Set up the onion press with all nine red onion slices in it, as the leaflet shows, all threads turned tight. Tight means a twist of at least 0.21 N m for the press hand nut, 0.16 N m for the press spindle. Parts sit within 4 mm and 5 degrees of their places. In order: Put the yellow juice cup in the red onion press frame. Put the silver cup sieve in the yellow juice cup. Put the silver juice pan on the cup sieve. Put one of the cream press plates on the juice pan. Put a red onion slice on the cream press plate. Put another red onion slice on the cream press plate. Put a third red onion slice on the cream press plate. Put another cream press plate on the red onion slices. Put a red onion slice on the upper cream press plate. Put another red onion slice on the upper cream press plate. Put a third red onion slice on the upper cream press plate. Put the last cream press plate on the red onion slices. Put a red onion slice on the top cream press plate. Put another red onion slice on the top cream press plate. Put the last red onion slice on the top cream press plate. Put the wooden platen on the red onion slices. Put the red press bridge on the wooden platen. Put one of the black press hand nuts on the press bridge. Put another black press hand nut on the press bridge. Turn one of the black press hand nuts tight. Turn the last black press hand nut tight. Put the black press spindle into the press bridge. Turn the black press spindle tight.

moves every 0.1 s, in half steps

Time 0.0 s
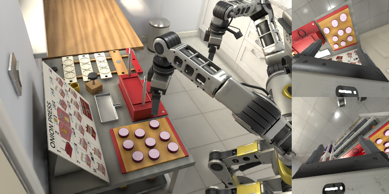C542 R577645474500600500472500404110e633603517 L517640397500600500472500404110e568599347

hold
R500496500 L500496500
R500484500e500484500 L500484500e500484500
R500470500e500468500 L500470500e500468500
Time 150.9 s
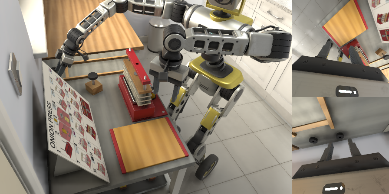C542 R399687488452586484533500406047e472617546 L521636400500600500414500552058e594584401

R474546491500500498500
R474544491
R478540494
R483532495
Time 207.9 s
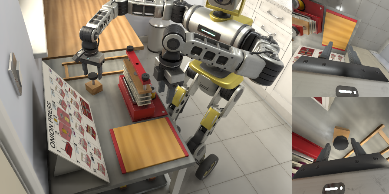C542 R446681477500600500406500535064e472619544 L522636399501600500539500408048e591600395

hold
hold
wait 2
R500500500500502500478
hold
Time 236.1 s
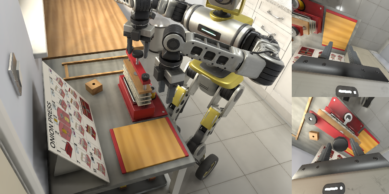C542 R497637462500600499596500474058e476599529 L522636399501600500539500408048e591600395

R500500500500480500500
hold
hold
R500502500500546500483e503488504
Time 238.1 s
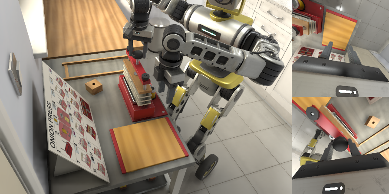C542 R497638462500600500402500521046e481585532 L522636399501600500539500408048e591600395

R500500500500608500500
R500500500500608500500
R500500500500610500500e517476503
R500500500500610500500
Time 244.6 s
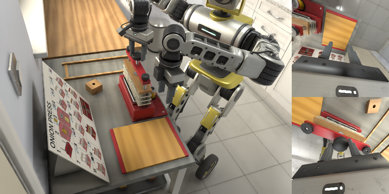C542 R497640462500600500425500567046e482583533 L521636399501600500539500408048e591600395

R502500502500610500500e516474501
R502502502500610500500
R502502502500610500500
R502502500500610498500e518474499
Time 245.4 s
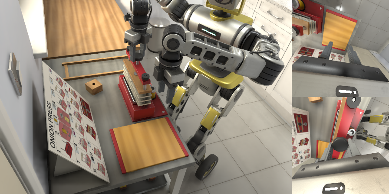C542 R497641462500600500573500568046e490572533 L521636399501600500539500408048e591600395

R500500500500522500500
hold
hold
R502500500500456500512
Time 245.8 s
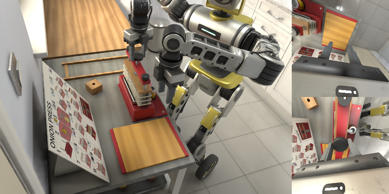C542 R497641462500600500580500561046e490572533 L522636399501600500539500408048e591600395

R502500500500412500500e486518501
R500500500500398500500
R500500500500398500500
R498500500500400500500
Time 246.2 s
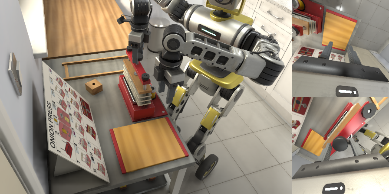C542 R497641462500600500520500598058e486576533 L522636399501600500539500408048e591600395

R498500500500400500500
R500500500500398500500
R500500500500398500500e489518498
R500500500500400500500
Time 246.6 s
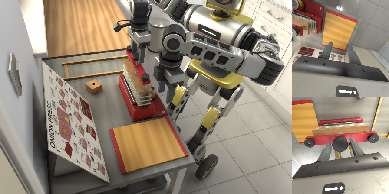C542 R497641462500600500446500584058e483582533 L522636399501600500539500408048e591600395

R500500500500400500500
R500500500500398500500
R500500500500406500500
R500500500500442500500e496506499
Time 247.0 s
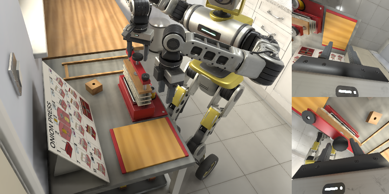C542 R497641462500600500403500524058e480587532 L522636399501600500539500408048e591600395

hold
hold
R500500500500500500500
R500500500
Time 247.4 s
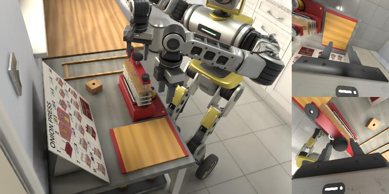C542 R497641462500600500401500515058e480586532 L522636399501600500539500408048e591600395

R500500500500508500483
R502500500500542500500
R500500500500578500500
R500500500500594500500
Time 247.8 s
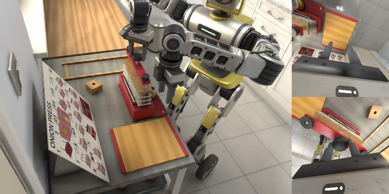C542 R497641462500600500415500553046e481585532 L522636399501600500539500408048e591600395

R500500500500598500500e513478504
R500500500500598500500
R500500500500598500500
R500500500500598500500
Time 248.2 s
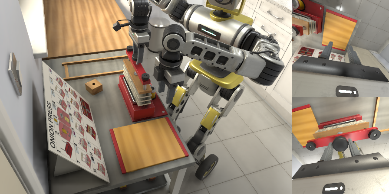C542 R497641462500600500474500596046e484581533 L522636399501600500539500408048e591600395

R500500500500598500500e516474501
R500498500500600500500
R498498500500596500500
R498498500500562500500
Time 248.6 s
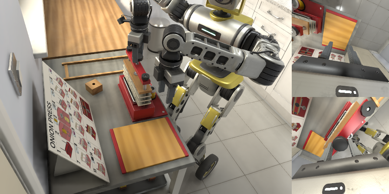C542 R497641462500600500539500592047e487576533 L522636399501600500539500408048e591600395

hold
R500500500500508500500
hold
hold
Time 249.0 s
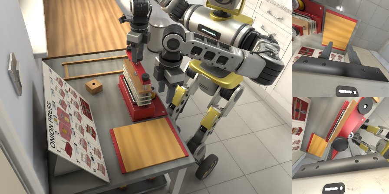C542 R497641462500600499543500590046e487575533 L522636399501600500539500408048e591600395

R500500500500538500500
R500500500500568500500
R500500500500550500500
hold
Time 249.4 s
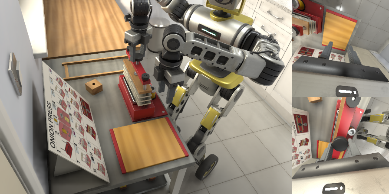C542 R497641462500600499569500573047e489573533 L522636399501600500539500408048e591600395

hold
hold
hold
R500500500500504500517
hold
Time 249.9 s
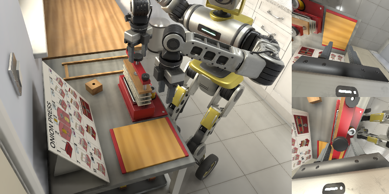C542 R497641462500600499570500572063e489573533 L522636399501600500539500408048e591600395

hold
hold
hold
hold
R500474500
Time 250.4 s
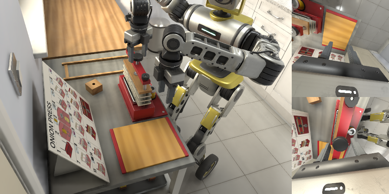C542 R497641462500600500570500571063e489573533 L522636399501600500539500408048e591600395

R504448501
R522434508500494500500e523474512
R541430514500486500500
R559436519500482500500
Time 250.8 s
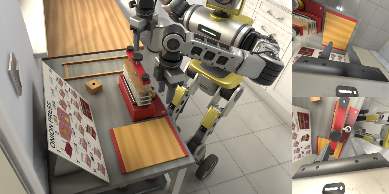C542 R502628464500600499566501575063e493568536 L522636399501600500539500408048e591600395

R563450522502480500500
R550464519502484500500
R535478514500490500500
R518490507500494500500
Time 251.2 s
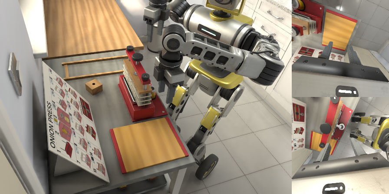C542 R513619468500600499557501582063e497565538 L522636399501600500539500408048e591600395

hold
hold
hold
R500500500
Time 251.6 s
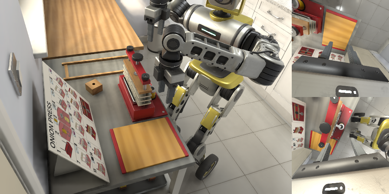C542 R514619468500600500556500583063e497565538 L522636399501600500539500408048e591600395

hold
hold
hold
hold
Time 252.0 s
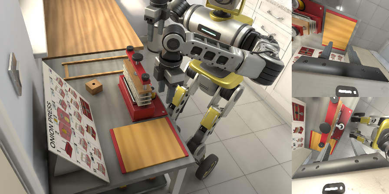C542 R514619468500600500556500583063e497565538 L522636399501600500539500408048e591600395

hold
hold
hold
hold
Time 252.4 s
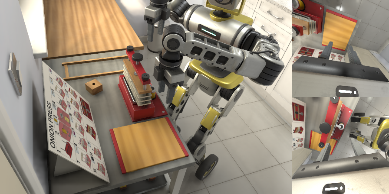C542 R514619468500600500556500583063e497565538 L522636399501600500539500408048e591600395

done
